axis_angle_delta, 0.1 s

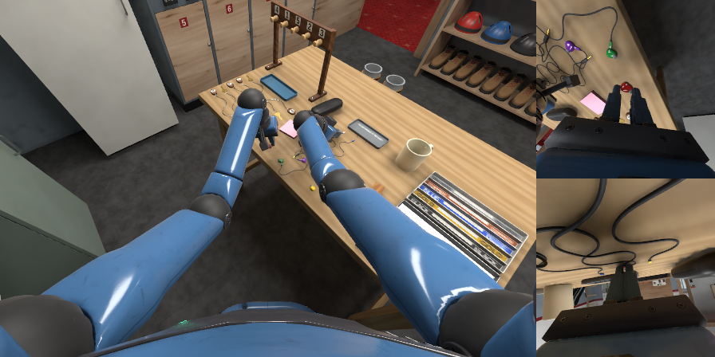R 770 -280 18, 38 -69 -62, 88 48 0, 5. L 684 -8 65, 24 -21 -95, 8 98 -19, 20. Camera 101 0 686, 56 -1 -83, -1 -100 0

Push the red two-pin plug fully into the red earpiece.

right position: 0.0 0.0 -0.1; rotation: 0.91 0.39 0.16 0.2; gripper: 0.0
left position: 0.0 0.0 0.0; gripper: 0.0
